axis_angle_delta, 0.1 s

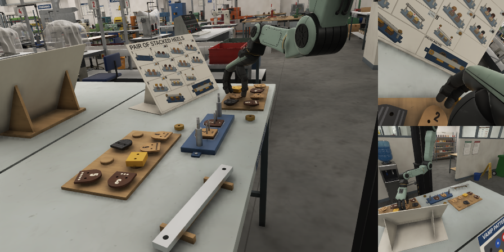R 283 -521 42, 0 0 -100, 63 -78 0, 67, tips 19 13 149, 31 99 150, 8 99 150, -13 48 80. Base. Camera 370 649 368, 10 -92 -38, -99 -7 -7

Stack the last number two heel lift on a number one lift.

position: 0.0 0.0 -1.0; rotation: -0.89 -0.45 -0.02 0.3; gripper: 6.7; thumb: 0.0 0.0 0.0; index: 0.0 -0.1 0.0; middle: 0.0 -0.1 0.0; ring: 0.0 0.0 0.0
